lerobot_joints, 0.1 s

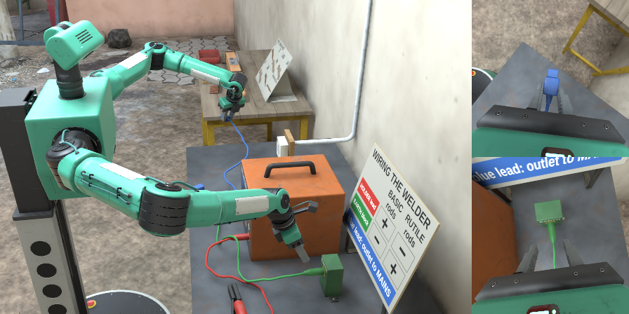R joints 102 53 -122 95 -106 48 -130, 695 -363 159, 44 0 -90, 0 -100 0, 52. L joints 99 60 -114 86 -100 94 -40, 585 541 184, -19 38 -91, 90 43 -1, 27. Torso joints 685. Base. Camera 369 -1418 1089, 11 86 -49, 99 -14 -1
{"right_j1.pos": 102.4, "right_j2.pos": 53.4, "right_j3.pos": -122.2, "right_j4.pos": 95.1, "right_j5.pos": -105.6, "right_j6.pos": 48.0, "right_j7.pos": -129.8, "right_grip.pos": 47, "left_j1.pos": 99.3, "left_j2.pos": 60.1, "left_j3.pos": -114.0, "left_j4.pos": 85.5, "left_j5.pos": -99.7, "left_j6.pos": 93.8, "left_j7.pos": -39.6, "left_grip.pos": 24, "t1.pos": 685.0, "forward.pos": 0.0, "left.pos": 0.0, "turn_left.pos": 0.0}

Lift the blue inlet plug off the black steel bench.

{"right_j1.pos": 104.1, "right_j2.pos": 56.4, "right_j3.pos": -122.3, "right_j4.pos": 103.8, "right_j5.pos": -108.9, "right_j6.pos": 50.3, "right_j7.pos": -126.8, "right_grip.pos": 47, "left_j1.pos": 99.3, "left_j2.pos": 60.0, "left_j3.pos": -113.9, "left_j4.pos": 85.5, "left_j5.pos": -99.7, "left_j6.pos": 93.8, "left_j7.pos": -39.6, "left_grip.pos": 0, "t1.pos": 684.8, "forward.pos": -0.2, "left.pos": 0.1, "turn_left.pos": 0.0}
